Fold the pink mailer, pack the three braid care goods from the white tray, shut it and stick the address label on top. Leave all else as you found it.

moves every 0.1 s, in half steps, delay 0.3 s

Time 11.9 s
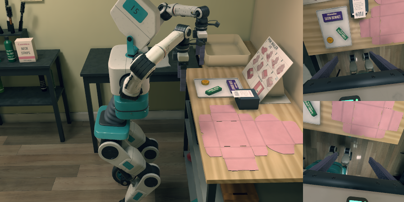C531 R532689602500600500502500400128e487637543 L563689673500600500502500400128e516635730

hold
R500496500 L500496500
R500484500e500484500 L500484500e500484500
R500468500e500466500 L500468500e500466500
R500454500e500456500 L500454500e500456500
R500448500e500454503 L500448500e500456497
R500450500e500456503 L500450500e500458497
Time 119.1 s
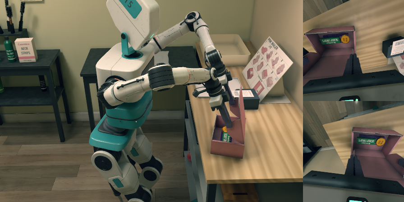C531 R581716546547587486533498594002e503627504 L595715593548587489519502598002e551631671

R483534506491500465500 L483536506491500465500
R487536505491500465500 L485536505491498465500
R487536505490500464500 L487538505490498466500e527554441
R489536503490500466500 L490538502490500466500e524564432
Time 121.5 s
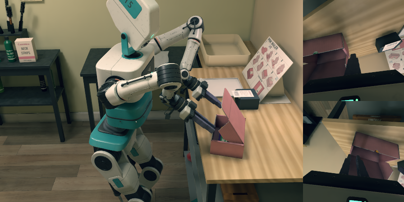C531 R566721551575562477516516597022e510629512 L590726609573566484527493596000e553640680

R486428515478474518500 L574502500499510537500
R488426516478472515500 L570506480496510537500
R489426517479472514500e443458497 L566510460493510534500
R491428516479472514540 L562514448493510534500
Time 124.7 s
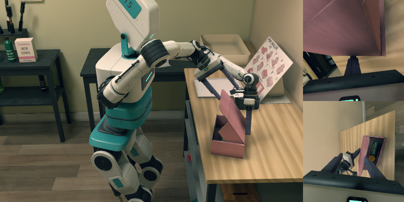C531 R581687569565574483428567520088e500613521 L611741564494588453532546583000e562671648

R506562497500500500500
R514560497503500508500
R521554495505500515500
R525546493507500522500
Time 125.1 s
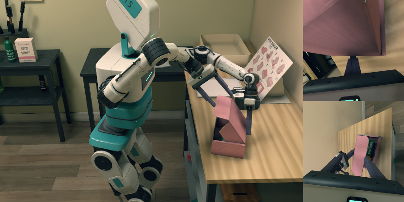C531 R578698570565574483429567520088e502614523 L611741564494588453531546583000e562671648

R527538492508500529500
R527530492508500532500
R527528492508500532500
R520522494507500522500 L496502499
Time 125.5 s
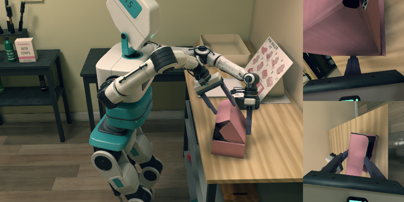C531 R583709569550585486418552523088e509623521 L611741564494588453531546583000e562671648

R510510498503500508500
hold
R503500500500500497460
R503500500501500499460
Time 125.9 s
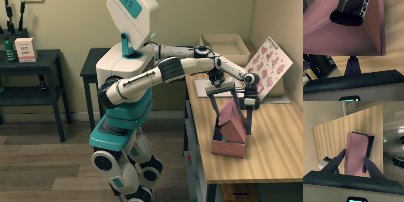C531 R586713568534594490410535525088e515630520 L611741564494588453531546583000e562671648

R501500499501500499460
hold
R503500500499500499476
hold
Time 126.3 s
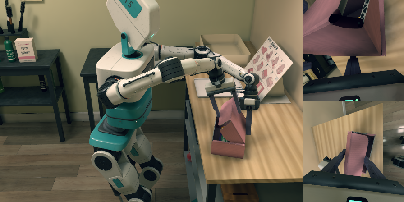C531 R586713568534593491410536525067e515630520 L611741564494588453531546583000e562671648

hold
hold
hold
R493512502500500497500
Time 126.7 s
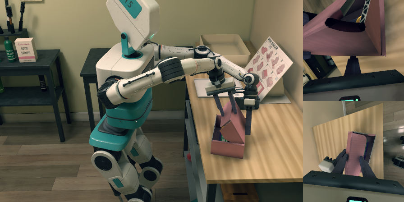C531 R587713568535593490410536525045e515630520 L611741564493588453532546583000e562671648

R482530505498500493500
R475544507497500489500
R475552507497500489500e498492511
R475556507497500492500
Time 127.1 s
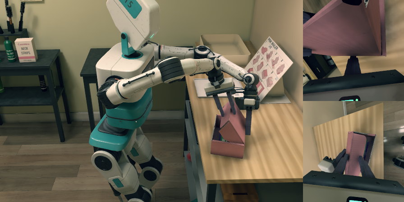C531 R585715568538592490411539524045e514630520 L611741564494588453532546583000e562671648

R475556507498500496519
R471554505503500508500
R466544507507500525500
R469532507510500536500
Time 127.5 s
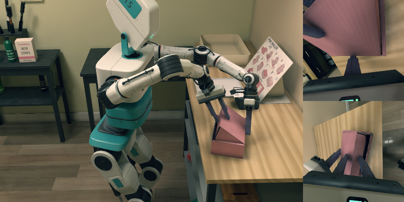C531 R579725570544589488414546523045e514629523 L611741564494588453532546583000e562671648

R479524505510500539504
R486528503511500538500
R490538502510500536500
R493532502507500525500
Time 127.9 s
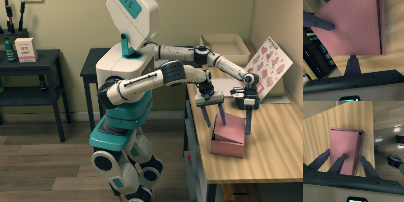C531 R573732572523597494406524526068e518636520 L611741564494588453532546583000e562671648

R496516502503500511500
hold
hold
R497506500 L503498503501502499530
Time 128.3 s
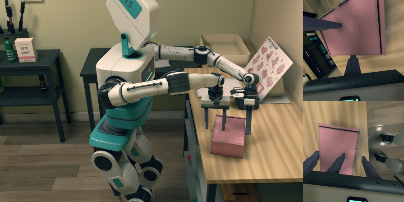C531 R572737572506600499404506527068e521644520 L611741564494588453532546583000e562671648

R497478497 L509482517504508490500
R497452494 L515468531508514483500
R498456496 L511476524507512487500e502488515
L502492507e502516507
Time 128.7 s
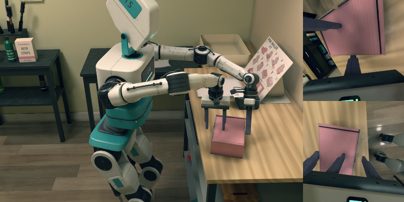C531 R572735572506600499404506526068e521644519 L612740565495589455535544583000e562670649

Re500500500 Le500534506
Le500538500
L500500500e498538496
Le496534499
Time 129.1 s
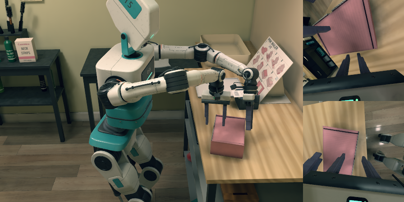C531 R572730571505600499404505526068e520641518 L613736568498590457542539582030e562671652

Le494536497
Le494538492
Le493534490
Le492534485
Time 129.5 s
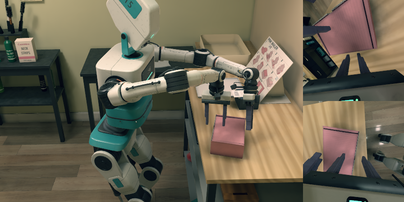C531 R572730571505600499404505526068e520641519 L613736568498590457542540582030e562679651

L500500500e491534483
Le491530483
Le489528482
Le488528478
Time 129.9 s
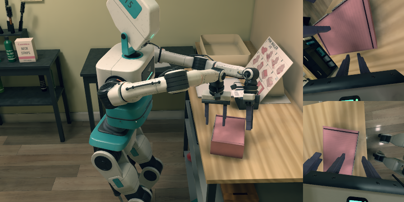C531 R572730571505600499404505526068e520641519 L613736568498590457542540582030e560687648

Le485530475
R502496491503500500460 L502498504501502496500e489524479
R510482460513500498460 L509480522507510487500e497508500
R517470426522500496460 L516464539512520475500
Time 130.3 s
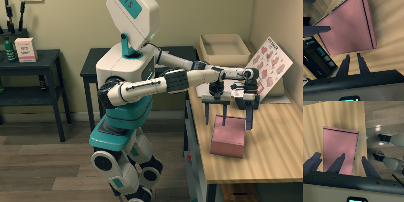C531 R572730571505600499404505526068e520641519 L613736569498590457542540582030e558693643

R519470409525498496500 L512462546513522471500
R519474406527498497460e451520414 L505470551513522474500
R520476407527498497472 L499478554513522474500
R519478409525500496500 L497480554512524473500
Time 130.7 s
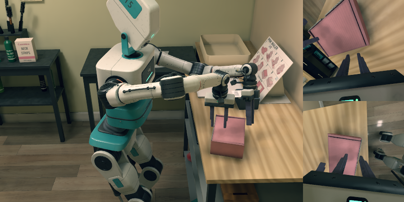C531 R575724555508599515404503526028e512643503 L615729577509593464559524577030e558694647

R516480417522500496500 L491486554510524471500
R514482431518498498500 L488488557510522471500
R508490461 L485492557512522473500
R502498489503500500500 L484492556510522474500
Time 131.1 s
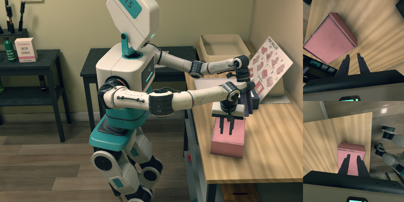C531 R579719538510594532404501526005e503650488 L614725588522592469573505568030e558698660

L484494556510522474500e479520567
L484496559510520471500
L484496559511518470500
L484496559511518470500
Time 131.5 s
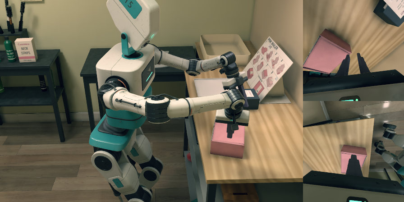C531 R580718533510592537403500526000e501652486 L611723600537588471582483555030e554702676

L484498559511518470500
L485500560511516470500
L485500560511516470500
L488502560510516468500
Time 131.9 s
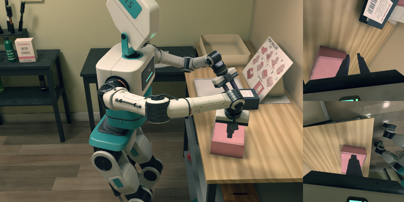C531 R580718533510593537403500526000e501652486 L607723613554580472582459540030e546704694

L497504560510514468500
L504506561511512467500
L510508560511510467500
L512510558510510468500
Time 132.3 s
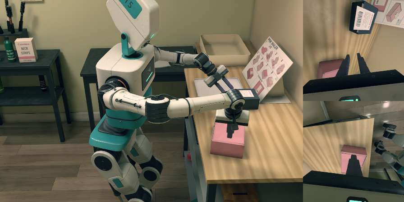C531 R580718533510593537403500526000e501652486 L605723627569567472573437527030e532701712

L510508545509508476500
L504506528506506484500e467480524
L501506523504504487500e464510513
L499506513504506487500e452560499
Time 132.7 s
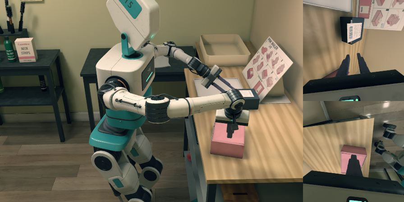C531 R580718533510593537403500526000e501652486 L607725639580552471558420516030e519691725

L501506520505504486500e430612479
L500510535506500484500e402648453
L495516544508498483500e387642434
L492516541509498481500e395608431
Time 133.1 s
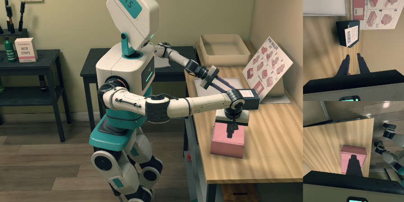C531 R580718533510593537403500526000e501652486 L607726642584545468550414511030e508703725

L490516537510500477500e401580430
L486520536512500473500e396566424
L483520533512498475500e411544437
L490510520508498486500e452518467
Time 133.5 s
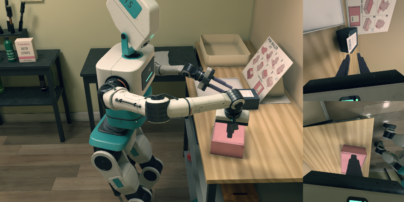C531 R580718533510593537403500526000e501652486 L605729651589534471537407505030e485727711

hold
hold
hold
L523518499e515516481
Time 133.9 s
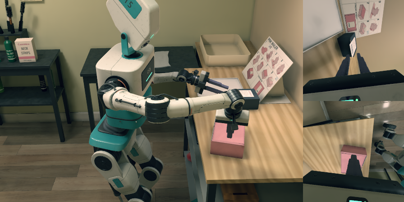C531 R580718533510593536403500526000e501652486 L603732656593525473526403500030e473732703

L548536501e531528466
L557528500e542526466
L551512501e541518473
L530504500e528510485
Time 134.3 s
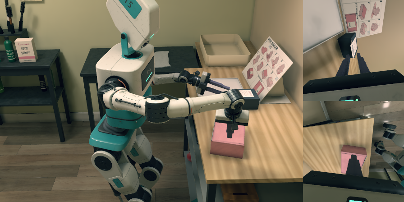C531 R580718533510593536403500526000e501652486 L608736656593525473526403500030e477736699

hold
hold
L499498501500500500470
hold
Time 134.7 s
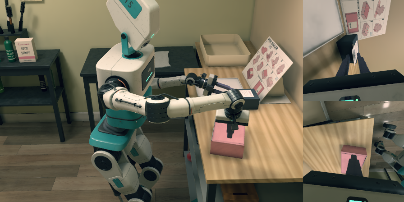C531 R580718533510593536403500526000e502652486 L615737656593525473526403500030e483738696

hold
hold
hold
hold
L496514499
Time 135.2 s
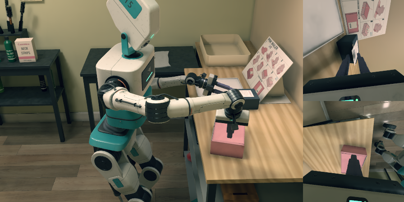C531 R580718533510593536403500526000e502652486 L615737656593525473526403500016e483738696

L484502499e487506488
L469488498e478508483
L459466500500500508500e483504492
L462450500499500513500e500496506
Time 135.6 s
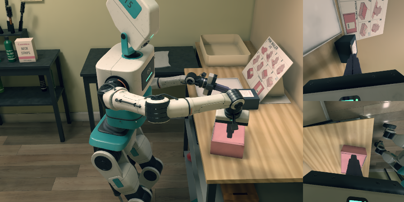C531 R580718533510593536403500526000e502652486 L615735656593523473524403500000e482738695

L467446500499500516500e518492516
L473448500501500514500e526490519
L484468499e519494512
L494490500e507498504
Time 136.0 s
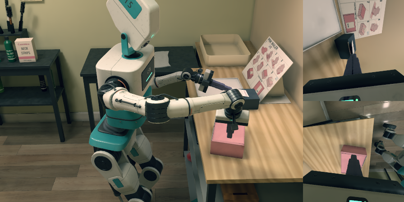C531 R580718533510593536403500526000e501652486 L607727656591530473531405500000e481738695

Le501500501
hold
L504498496499500501500
L519492477500506511500
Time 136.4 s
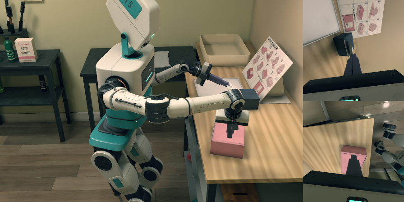C531 R580718533510593536403500526000e502652486 L604722656590535473536407500000e483737697

L532484453504510520500
L523474431505514527500
L501468416503514530500
R500500500 L487472426502512524500
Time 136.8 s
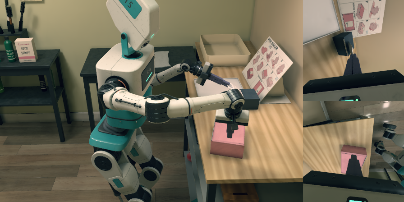C531 R580718533510593536403500526000e501652486 L607720652587539471541409499000e495736698

L480482439504510517500e571482473
L478486444502508515500
L475486442501508514500
L466484425501510517500e565472468
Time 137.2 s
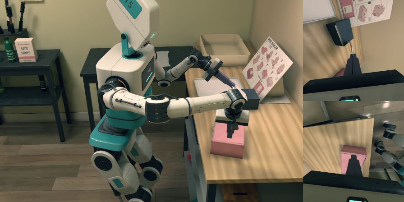C531 R580718533510593536403500526000e502652486 L607715636575556465557418492000e518730695

L456484406501512520500e578452471
L459486400504510520500e582440473
L466492404504510517500e575436471
L473494402501508514500e565438468
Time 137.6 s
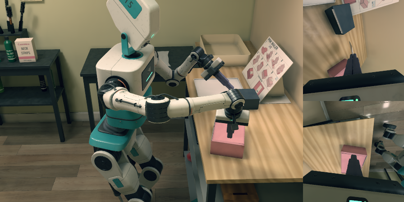C531 R580718533510593536403500526000e502652486 L600711621565565461566426487000e533723688

L480496400499506513500e558440461
L484498399499506510500e547454446
L486502397e537464436
L486504397e528470431
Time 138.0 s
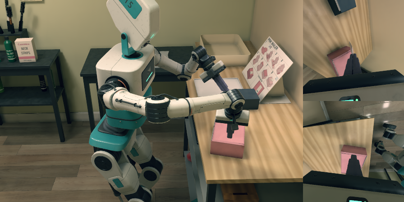C531 R580718533510593536403500526000e502652486 L593709599555573459573434481000e548709680

L486504400499502501500e521478427
L486504409e517476434
L490504425e512476449
L495502458e504488472
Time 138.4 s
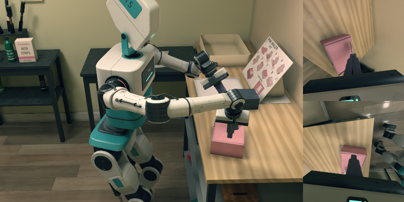C531 R580718533510593536403500526000e502652486 L590710575551575459575437480000e555702665

L498500485
hold
hold
L483532504497500494500
